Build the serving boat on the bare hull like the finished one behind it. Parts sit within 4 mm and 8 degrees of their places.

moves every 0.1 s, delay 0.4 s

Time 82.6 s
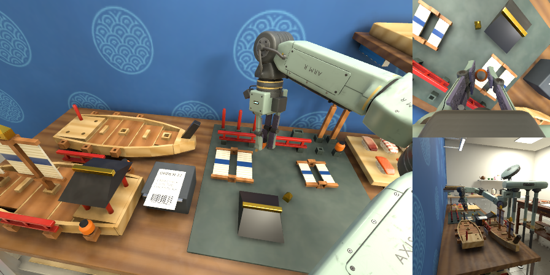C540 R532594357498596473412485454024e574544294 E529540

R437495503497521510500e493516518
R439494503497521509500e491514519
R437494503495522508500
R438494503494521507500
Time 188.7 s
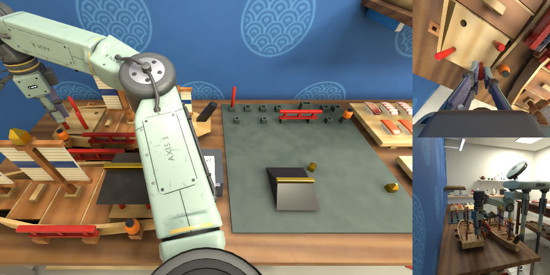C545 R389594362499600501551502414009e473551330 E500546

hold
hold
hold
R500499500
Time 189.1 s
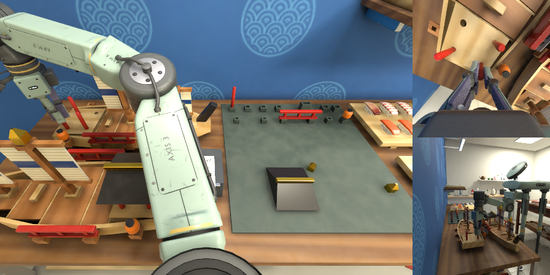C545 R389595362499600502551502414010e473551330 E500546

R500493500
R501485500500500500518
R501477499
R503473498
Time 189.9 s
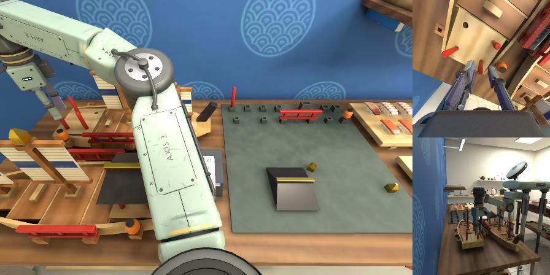C546 R389586361499600502550502414036e472546328 E500546

R561495483
R562498484
R561500487
R562501490499502499500
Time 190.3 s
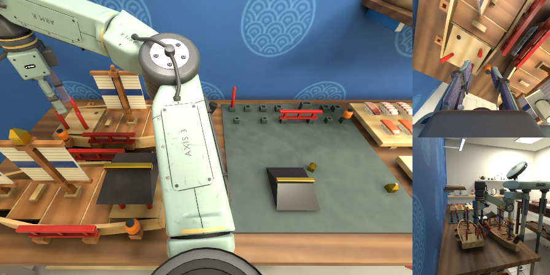C545 R405579356498600503551503414040e490541330 E500546

R564501493499503499500
R563501496499504500500
R564501499498505500500
R564501502498505499500
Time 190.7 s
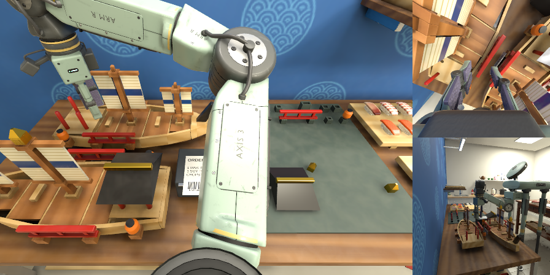C546 R432578351498600503550503413040e518540328 E500546

R565501505499505499500
R564501507499506500500
R564502510499506500500
R562502511500506499500
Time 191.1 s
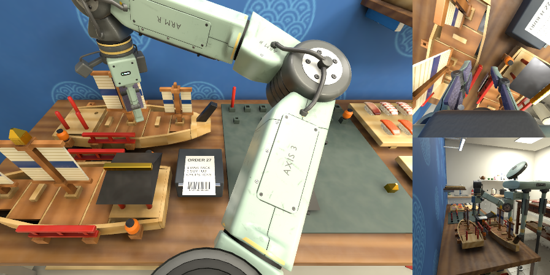C546 R460578351498600502544503410040e542543319 E500546

R561503512500506499500e530498467
R562505513500506499500e526494465
R561505513500506500500e522502471
R562507514500506500500
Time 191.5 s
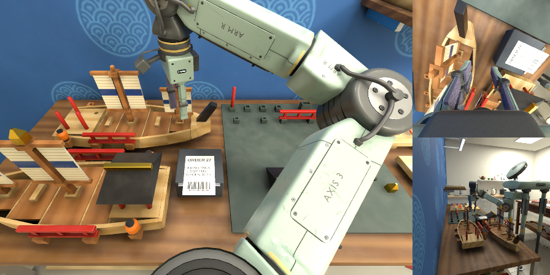C546 R491579355498600502535503406040e560548308 E500546

R562508515500507499500e516505478
R562508515500507499500e511495478
R561508516500506497500e507494483
R562509516500506494500
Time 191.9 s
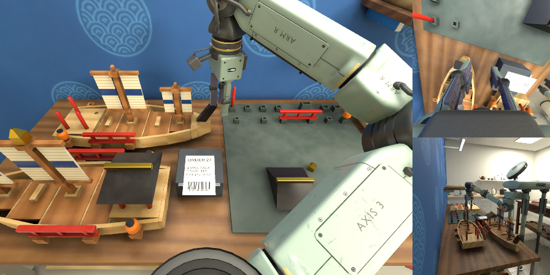C546 R514581361498600502527502404040e571549295 E500546

R560510516500506491500
R561510517500506489500
R561509517501506487500
R560509517501506486500
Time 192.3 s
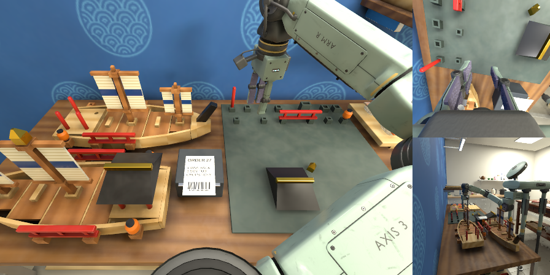C546 R544586369503600501517501401040e575548288 E500546

R560509517501505486500
R561508518502504486500
R560508518502504487500
R561508518501503487500
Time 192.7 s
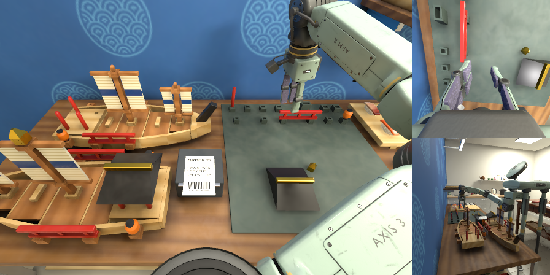C545 R567589375519598501509499400040e574548289 E500546

R559510517501502487500e495512517
R557512516501501487500e496516516
R547515513501499490500
R535516510500499492500
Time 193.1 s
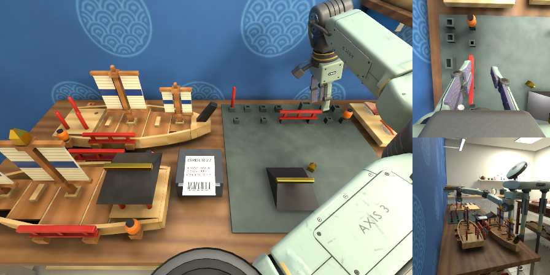C545 R594593383536593500502499400040e572550294 E500546

R522514507
R512511504501500497500
R504506502
hold
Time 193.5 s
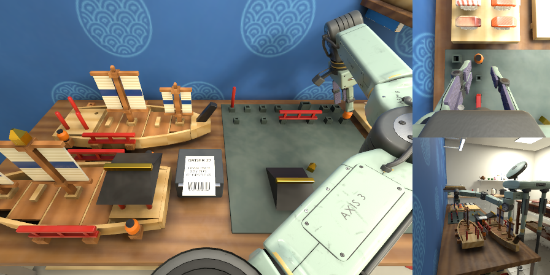C545 R615599388549587500501499400040e570556300 E500546

hold
hold
hold
R502505501
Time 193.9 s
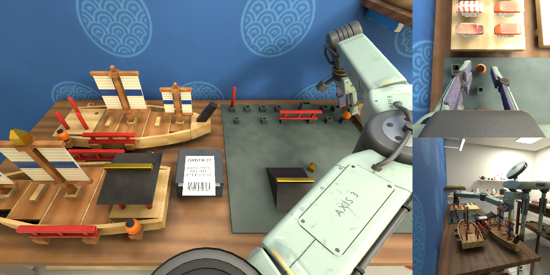C545 R618602389551586500501500400040e570558301 E500546

R504509501500499500500
R506513501
R508513500
R507511500
R504507500
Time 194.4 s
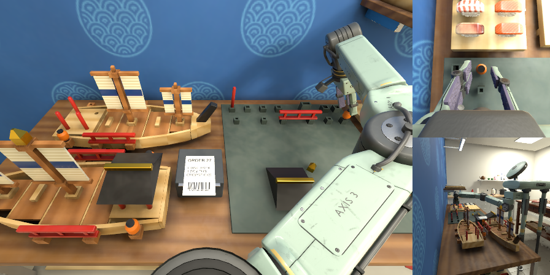C546 R619604390551586501502500400040e570559301 E500546

hold
hold
R500500500500500500473
hold
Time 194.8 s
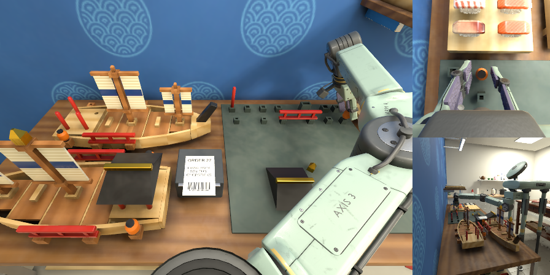C546 R622609390551586501502500400040e570561301 E500546

hold
hold
hold
hold
hold
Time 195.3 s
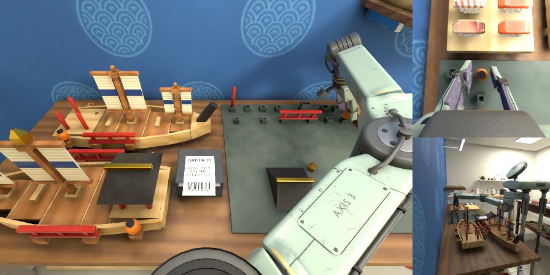C546 R622609390551586501502500400031e570562301 E500546

hold
R500492500
R500484500
R498476500
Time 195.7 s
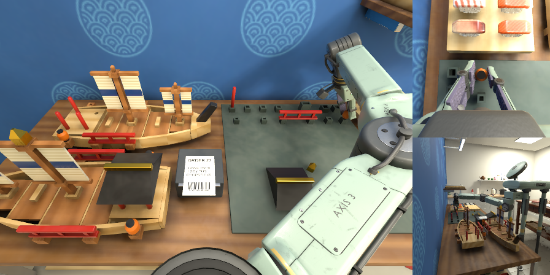C546 R622609390551586501502500400024e571562301 E500546

R494473500
R481471501
R467473502
R453476503500500501500
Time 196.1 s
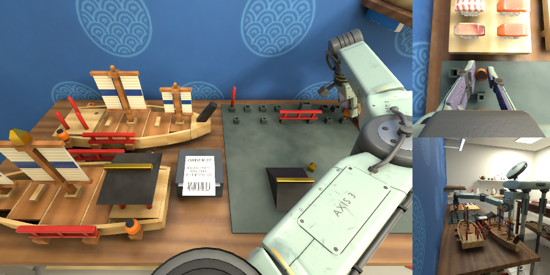C545 R622605389551586501502500400024e570559301 E500546

R445481503501499502500
R440484503501498502500
R438486503501498502500
R436489504499496503500
